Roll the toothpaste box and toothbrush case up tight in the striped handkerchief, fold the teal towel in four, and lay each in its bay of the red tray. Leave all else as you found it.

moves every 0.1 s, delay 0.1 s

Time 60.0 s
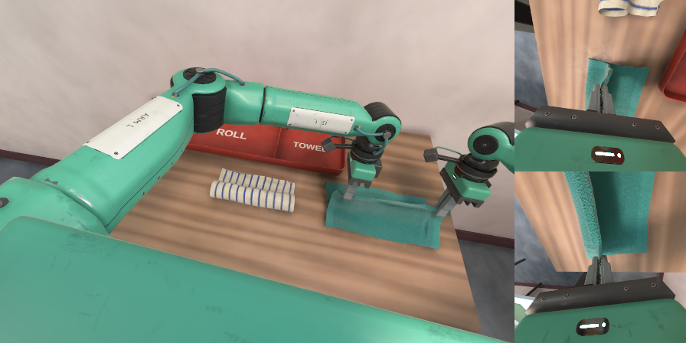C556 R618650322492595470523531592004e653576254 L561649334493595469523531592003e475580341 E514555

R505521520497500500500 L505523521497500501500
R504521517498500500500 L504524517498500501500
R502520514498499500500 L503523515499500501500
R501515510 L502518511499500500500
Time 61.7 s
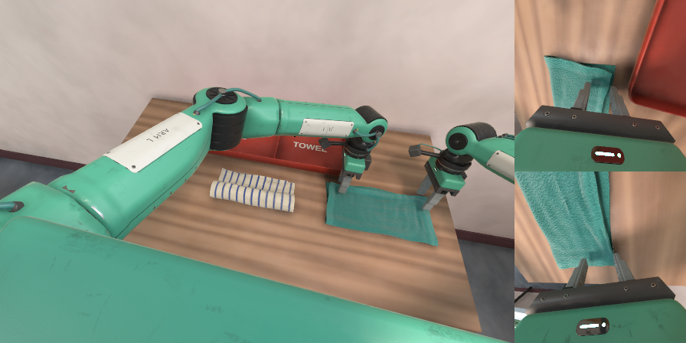C556 R621662334494597476523524594050e649580261 L564662348494597476523525594037e480584337 E514555

hold
hold
R499492500501500500500 L499493499502500500500
R498485501503501499500 L499487499503500499500
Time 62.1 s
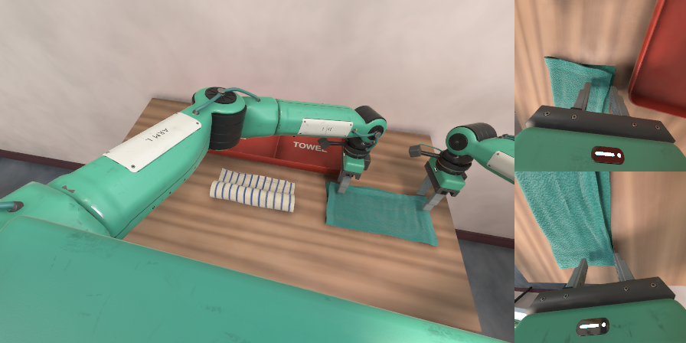C556 R621662334494597476523524594050e649580261 L564662348494597476523525594037e480584337 E514555

R490478501505504498500 L498476500505500499500
R481476502506508497500 L494468500506500499510
R471482502505517496500 L479467498505500499500
R463492501503525496500 L462473495503500499520
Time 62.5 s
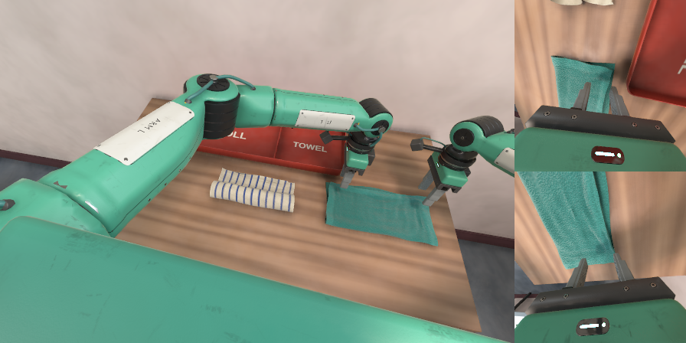C556 R617654335496598483529517594050e651578258 L563653348495598483523518596037e476577341 E514555

R456497501503529496500 L450483494504499499500
R453497501503530496500e491506516 L443492493505499499508
R452497501503530496500e489506519 L441497492504500499500
R453497501503530496500 L442499491503500499509
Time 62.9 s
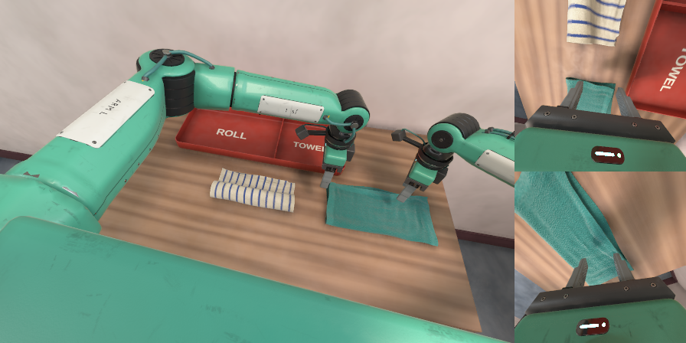C556 R598652336497599490569509572050e648580264 L541645345498600491523509597065e449570349 E514555

R453498500503530496500 L441500492503499499500
R455498501502530495500 L442500492504499499510
R458499501502530495500 L442500493504500499500
R461501500503530496500 L444502493504500500500
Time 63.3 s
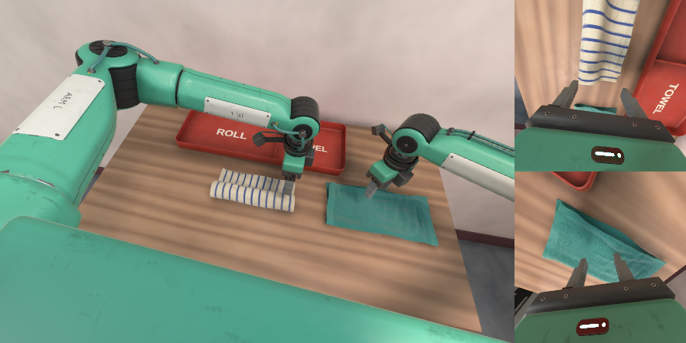C556 R579652337501600494593501536050e641585273 L517645342500600497522503597084e424568348 E514555

R467503500503528496500 L453507493503500500500
R472504500503524497500e482509518 L464511494
R474509500502517498500 L478512496
R475514500501513498500 L490510498
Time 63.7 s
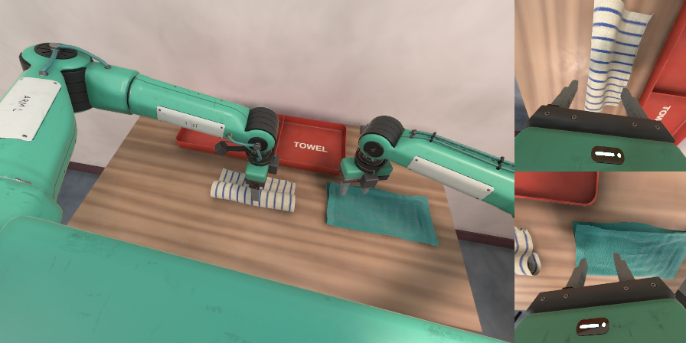C556 R565653337505600497600495498050e634590281 L499649340500600500522500597084e410568344 E514555

R479522500501512498500 L497507499
R485525500502511498500
R490522499501510499500
R494514499501507499500
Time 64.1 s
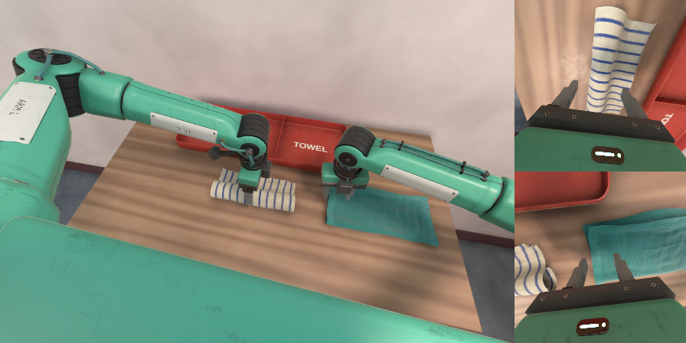C556 R557662337508600497598492483050e628596283 L497652340500600500522500597084e409569344 E514555

R497507499501504500500
hold
hold
hold
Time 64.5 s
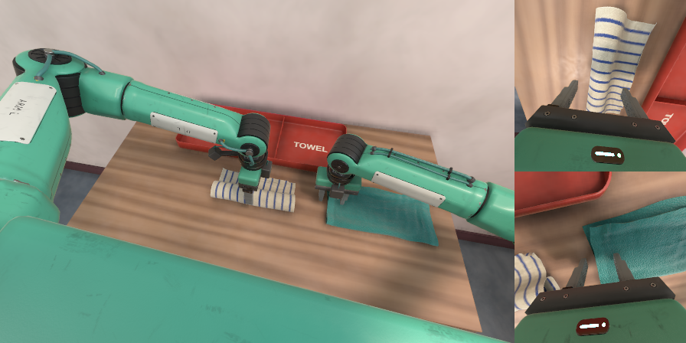C556 R556666337508600498597491475050e626599283 L498651340500600500522500597084e409569344 E514555

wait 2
R500499500
L501499500
hold
L500500499
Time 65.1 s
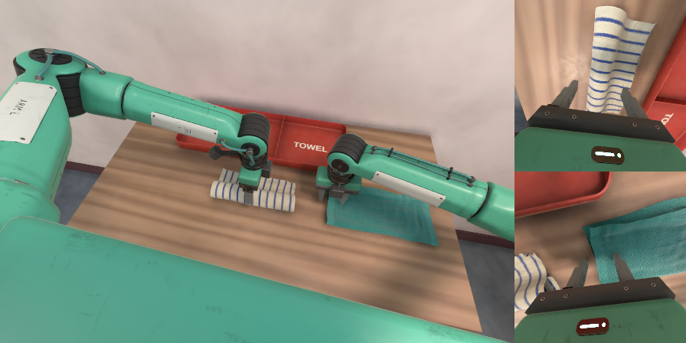C556 R556666337508600498597491476050e626599283 L498651340500600500522500597084e409569344 E514555

hold
hold
R499500496500499500500
R499500493500498500500 L500499499
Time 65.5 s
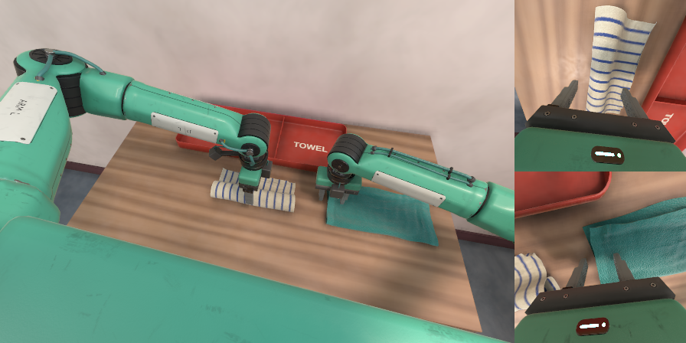C556 R556666337508600498597492476050e626599283 L498652340500600500522500597084e409569344 E514555

R498500492500497499500
R498499492
R498499495500499500500
hold
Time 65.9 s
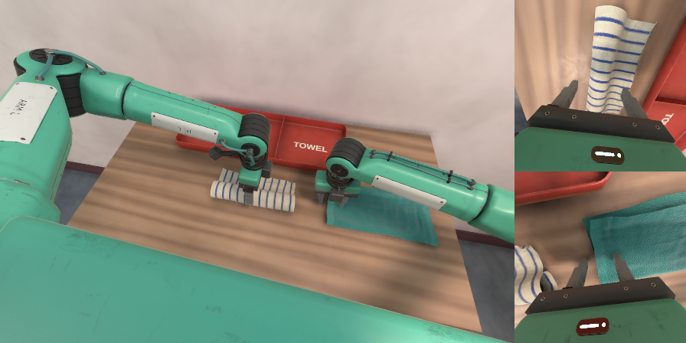C556 R555666334509600498597491479050e627599283 L498652340500600500522500597084e409569344 E514555

hold
R501500499
R501501498
R501502498
R500502499
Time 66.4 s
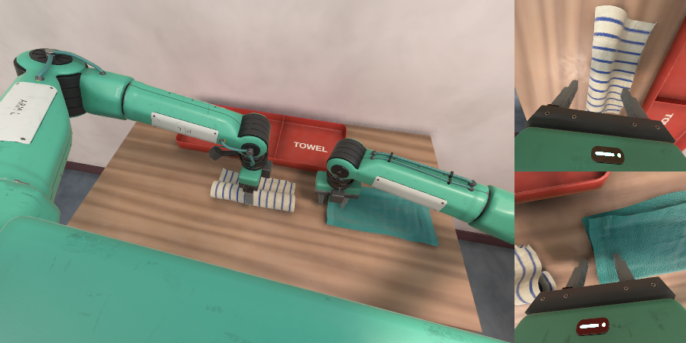C556 R555667334509600498597491479050e627599282 L498652340500600500522500597084e409569344 E514555

R500503499
R500503499
R501503499501500500487
R503502498500500499500
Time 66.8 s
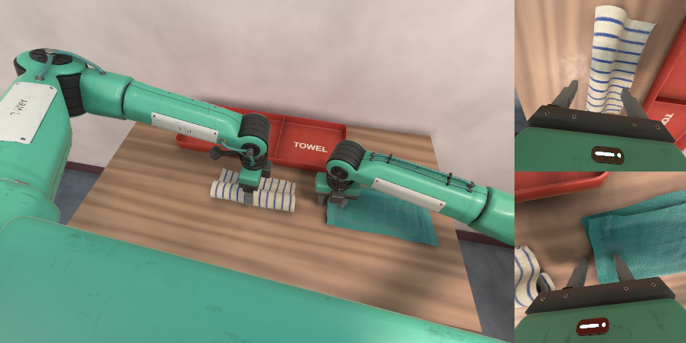C556 R555668334509600498597491479049e627600282 L498652340500600500522500597084e409569344 E514555

R506501498499500498476
R507501498499500496500
R507501498499500495490
R507501497499500494490
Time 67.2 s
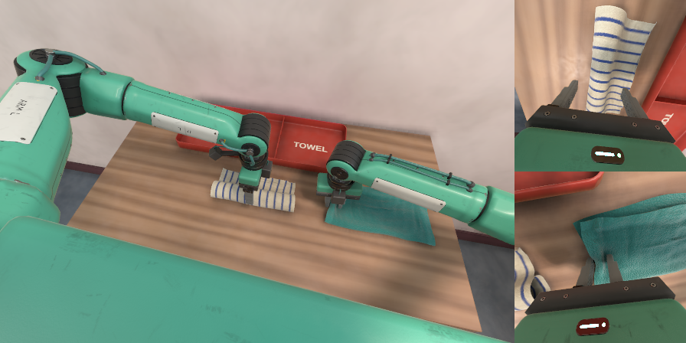C556 R558668334514599497597485479016e627599283 L498652340500600500522500597084e409569344 E514555

R508501497499500494492
R508500497499500496492
R507500498500500498494
R505500498500500499494
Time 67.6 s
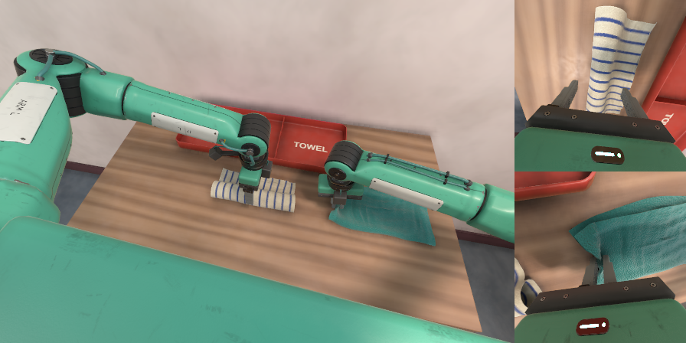C556 R561668333520598496596480479009e626598283 L498652340500600500522500597084e409569344 E514555

R503500498500500500495
R501501499500500500495
hold
R501500499
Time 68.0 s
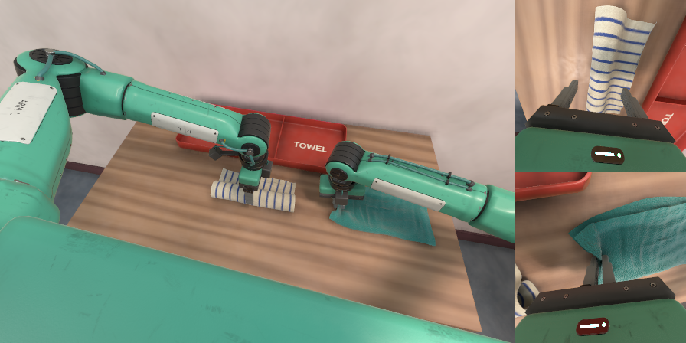C556 R561668333520598496596479479009e627598283 L498652340500600500522500597084e409569344 E514555

R502497499500500501500 L500502500500499500500
R503491499500500502500 L500506500500499500497
R506480499501500505500 L500512500
R510468500502500507500 L500518500500499500497e504508500
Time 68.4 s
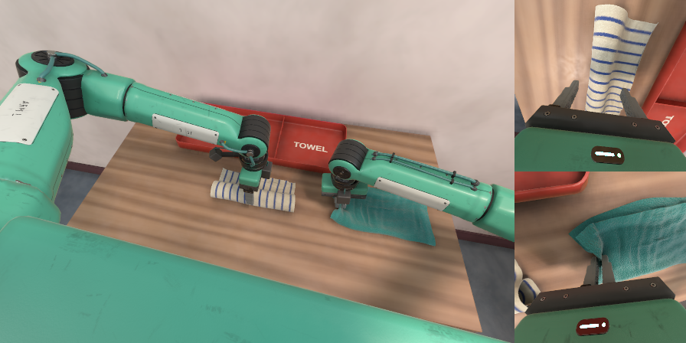C556 R562665333518598496596481480008e628598282 L498654340500600500522500598081e409570344 E514555

R512456502502500510500 L500522499e505510500
R513447505502500511500 L500523499e504512499
R513441509502500509500 L500519499
R512439513501501506500 L500512500
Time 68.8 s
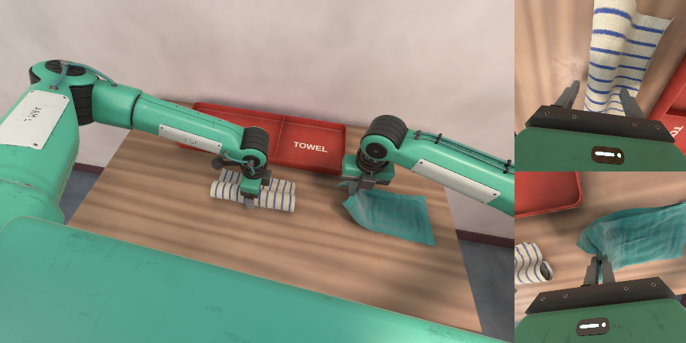C556 R568642336503600500598497479008e639587276 L498664340500600500521500598078e411576344 E514555

R509439517 L499507499
R507441520e498473515 L499504500501500499474
R506441522500501500500e495470518
R506441524 L500501499500500500460
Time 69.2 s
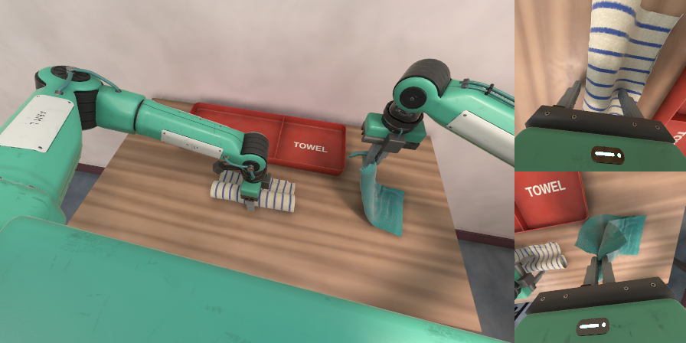C556 R572617344500600500598500478008e639575280 L498667340500600501521499598052e411577343 E514555

R507444529500501499500e490467521 L500500499500500500490
R506452535500501499500e487463522 L500500499500500500494
R506460544e481468525
R504470550e474479528
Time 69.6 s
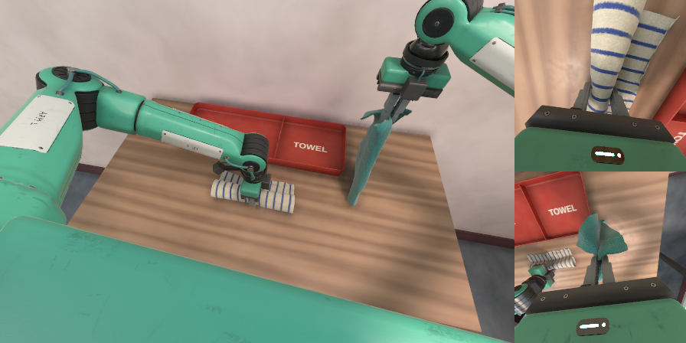C556 R575596360500600499597500477008e633561290 L498667341500600500521500598031e412577343 E514555

R500484551e468487531
R493495550e465492529 L499499499
R485510544e464499527
R477521535
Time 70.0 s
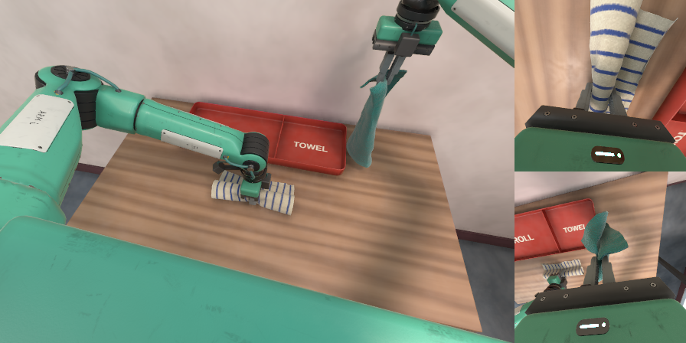C556 R573592378500600498597500477008e623557299 L498667340500600500521500598031e411578343 E514555

R471531524
R468534516
R466537510
R465537508
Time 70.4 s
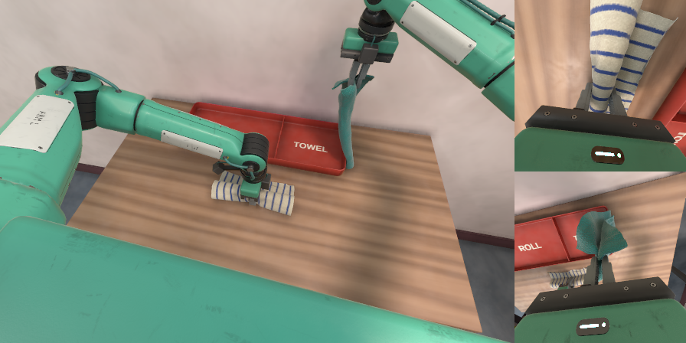C556 R559607389500600499597499477008e607562309 L498667340500600500521500598031e412577343 E514555

R464535507501500500500
R463534507e469514511
R463530508
R462527508
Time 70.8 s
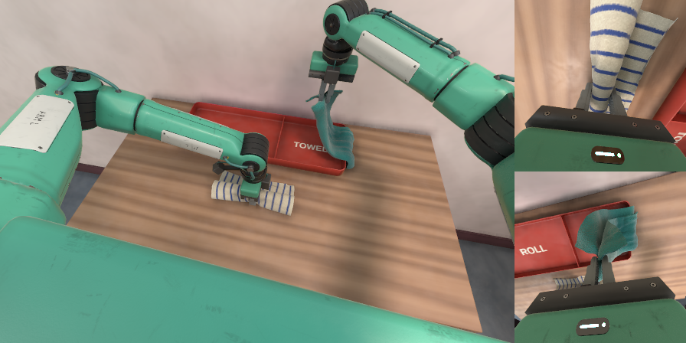C556 R546620392501600499597499477008e598567313 L498666340500600500521500598031e412577343 E514555

R461524508
R461522508
R462519508
R465516508
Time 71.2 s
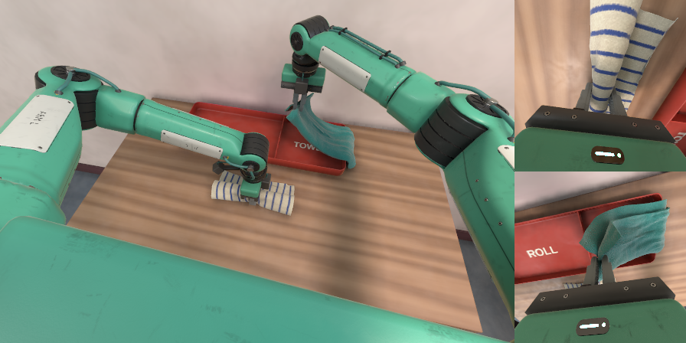C556 R527632396501600499597499476008e577573317 L498666340500600500521500598031e412577343 E514555

R472511506
R482506503
R492503500
R499500499501500501500
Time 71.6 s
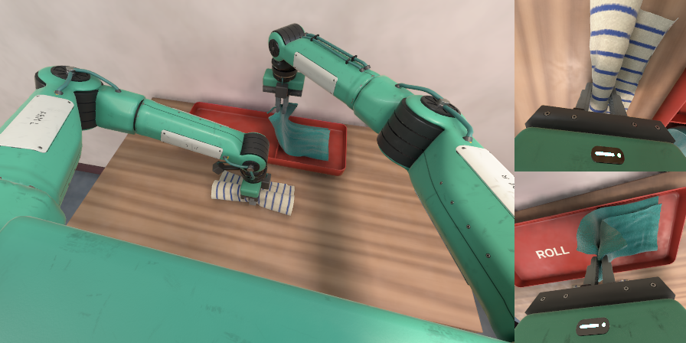C556 R518636398501600499597499476008e566574318 L498666340500600500521500598031e412577343 E514555

hold
hold
hold
hold
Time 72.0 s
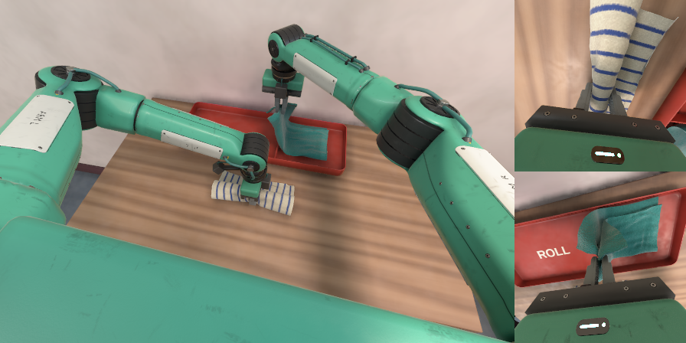C556 R518636398500600500597500476008e566574318 L498666340500600500521500598031e412577343 E514555

R501499498
hold
hold
R501499498
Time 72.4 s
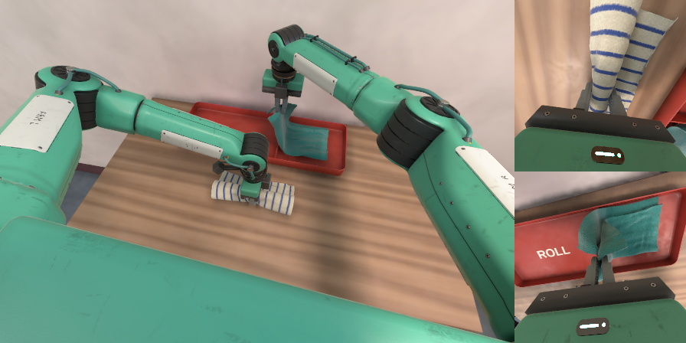C556 R518636398500600500597500477008e566574318 L498666340500600500521500598031e412577343 E514555

hold
hold
hold
hold
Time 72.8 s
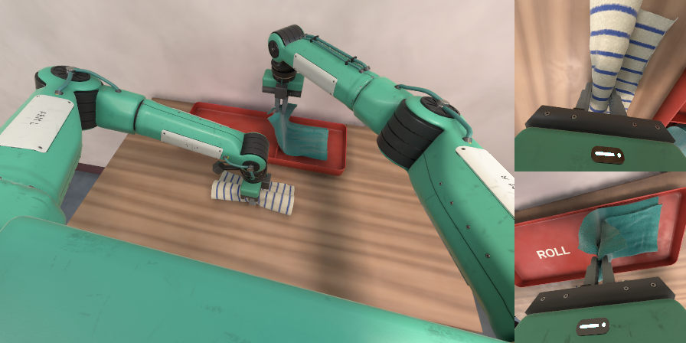C556 R518636398500600500597500477008e566574318 L498666340500600500521500598031e412577343 E514555

hold
hold
hold
R505500497501500502505 L500494501500500500505
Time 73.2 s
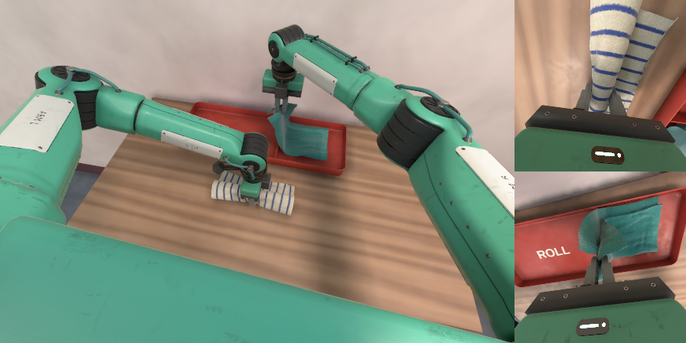C556 R518636398500600500597500476008e566574318 L498666340500600500521500598031e412577343 E514555

R510501496501499505500 L498486503
R519503494502499510505 L496475506
R525505492503499515500 L493466510
R532509491504499518500 L489466517500501500500
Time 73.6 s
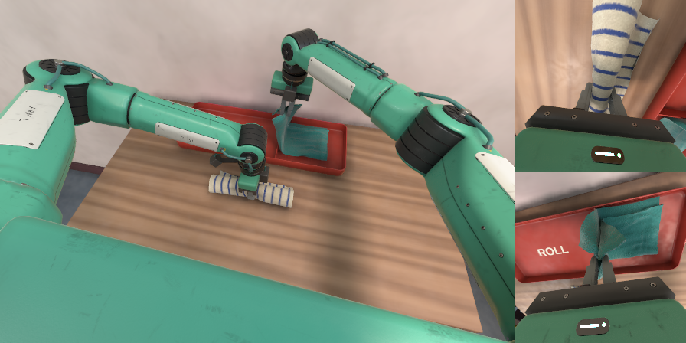C556 R525638397487599503597514478010e582579315 L496657343500600500521500598031e408572343 E514555

R535513491505499520500 L484470524
R537518491505499522500 L478479533e482482495
R535520491505499522500 L474488539500501501500
R531520493504500520500 L472493542
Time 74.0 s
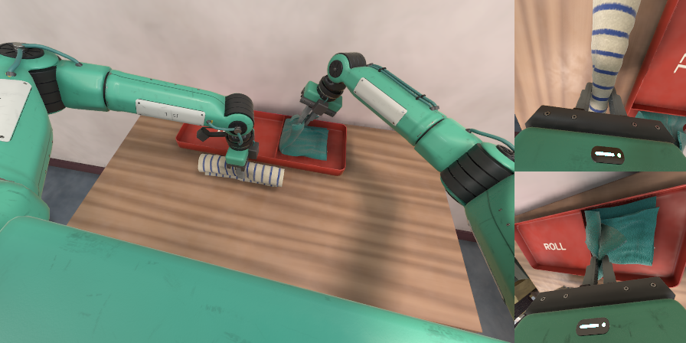C556 R540645394457590509588544481010e603593303 L487648357500600500522500598031e400564341 E514555

R526519494504500517500 L472497543
R522518495503500513500 L474500543
R520518495502500510500 L478504542
R519518495502500509500 L487509539
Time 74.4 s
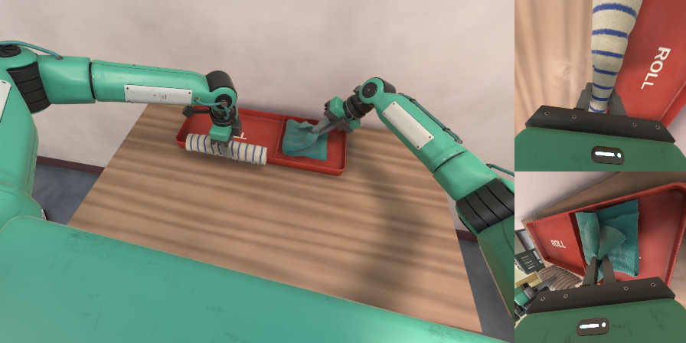C556 R550654392439578513576562483010e609603294 L476648376500600500522500597031e395564339 E514555

R519519495502500509500 L496513535
R515514496502500507500 L503516532
R509508497501500504511 L506519530
R501501498 L507519527
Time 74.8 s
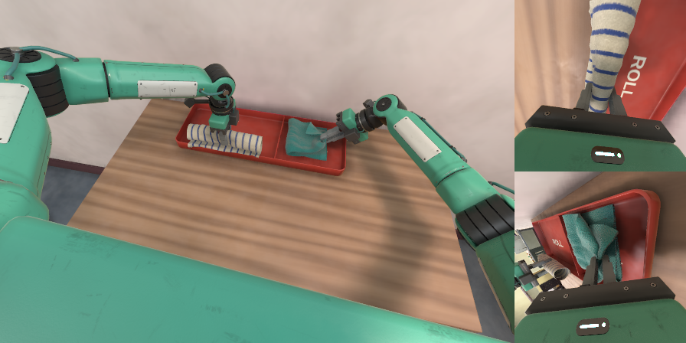C556 R556660390431571515570570485016e610607290 L475655390500600500522500597031e402568341 E514555

R496496499500500501519 L507517524
R496492500e499495504 L506514522
R498490499 L506512521
R504488498 L505510519
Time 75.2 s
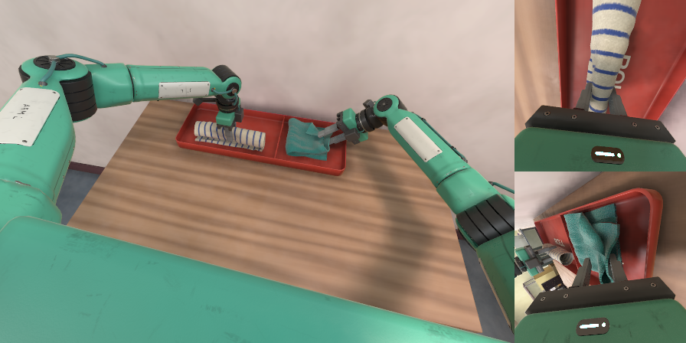C556 R555658391431571515569571485035e611606291 L478663401500600500522500597031e412573344 E514555

R507489496 L505506517
R506492497 L504503514
L503500511
R500499499 L501500506
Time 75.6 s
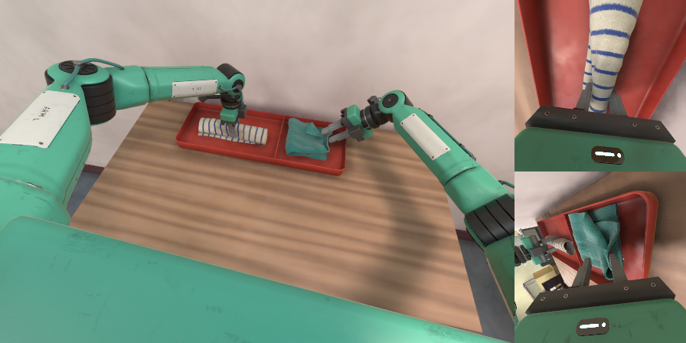C556 R557655390431571515569571485035e612605290 L479665407500600500522500597031e418576345 E514555

L500501501500501500529
hold
L500500499
hold
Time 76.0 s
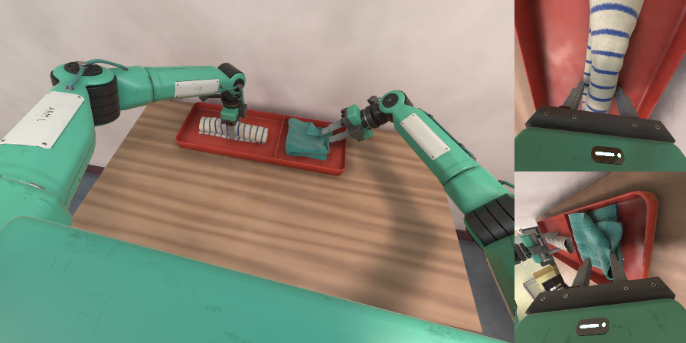C556 R557655390431571515569571485035e613605290 L479665408500600500523500597060e419576345 E514555

hold
hold
hold
L500499499
R499499499
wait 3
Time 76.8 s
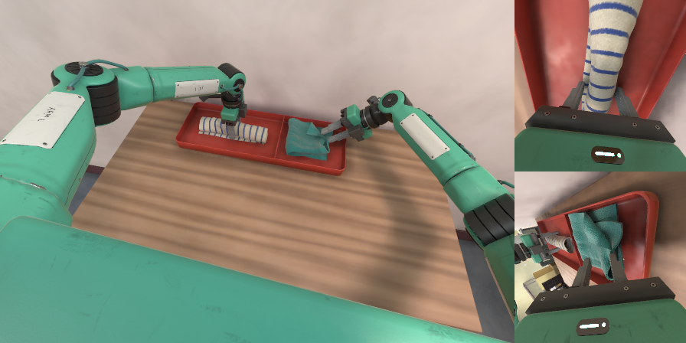C556 R557655390431571515569571485035e612605290 L479666408500600500523500597060e419576345 E514555

R502494498 L500493498e502495501
R505488497 L500485498
R508479493 L499472498
R509474487500500498500 L498464495
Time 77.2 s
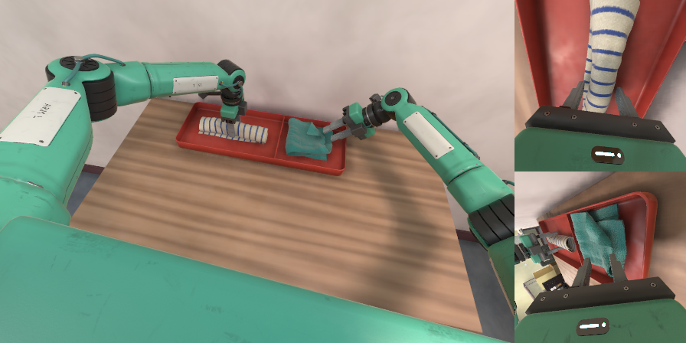C556 R559652390431571515569571485035e614605290 L479662408500600500523500597060e418574345 E514555

R505478480498500489500 L495462482
R499486474496500480500 L492467467
R493490468495500476500 L488473456
R491491464494500475500e510476505 L487477450
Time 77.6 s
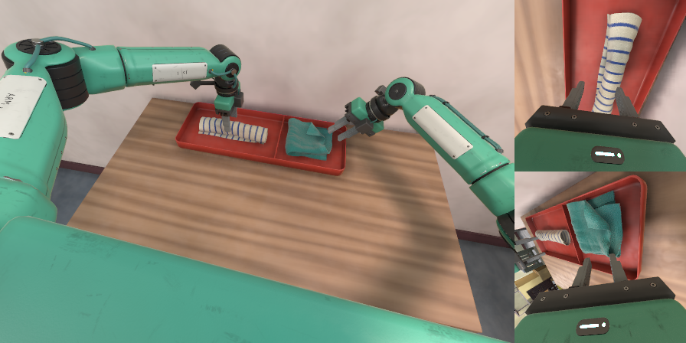C556 R559644379451586512584551482035e623597286 L476645396500600500523500597060e404564343 E514555

R491491462494500475500 L488481452
R492490462494500475500 L490484457
R493491466494501477500 L493488469
R494492471495501480500 L496493481
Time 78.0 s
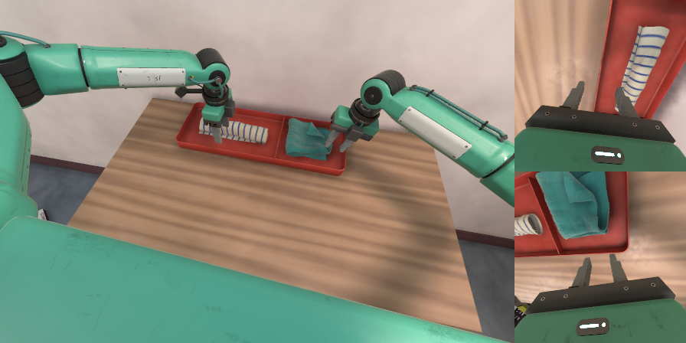C556 R556640364485599504596515478035e625589291 L472639379500600501523499597060e392560338 E514555

R496494479496500486500 L498497491
R498495487498499492500 L499498497500499500500
R500497493499500496500
hold
